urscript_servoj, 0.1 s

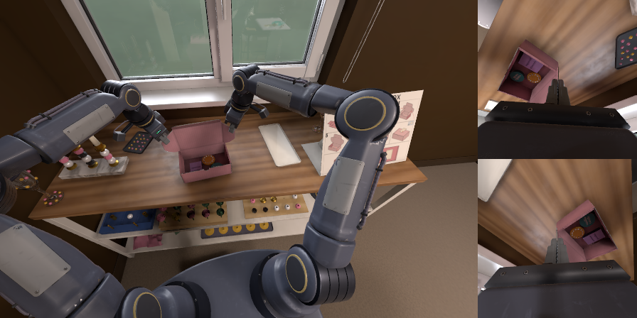R joints 8 36 35 76 -35 68 -26, 573 -122 166, 21 19 -96, -82 57 -7, 1. L joints 18 40 50 77 -45 72 -21, 572 134 164, 21 -19 -96, 81 58 7, 1. Torso joints 373. Base. Head -14 50. Camera 48 -18 623, 62 -15 -77, -24 -97 0
servoj([0.1433, 0.6277, 0.6184, 1.3223, -0.6157, 1.1953, -0.4455]) # right
rq_move(253) # right
servoj([0.3055, 0.6899, 0.8756, 1.3354, -0.7832, 1.2603, -0.3674]) # left
rq_move(253) # left
set_torso([0.373])
set_base([0.000, 0.000, 0.0000])
set_head([-0.2429, 0.8740])

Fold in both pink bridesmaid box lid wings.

servoj([0.1317, 0.5641, 0.5980, 1.4414, -0.6550, 1.0851, -0.2319]) # right
rq_move(255) # right
servoj([0.2996, 0.6231, 0.8416, 1.4463, -0.7993, 1.1563, -0.1677]) # left
rq_move(255) # left
set_base([0.000, 0.000, 0.0001])
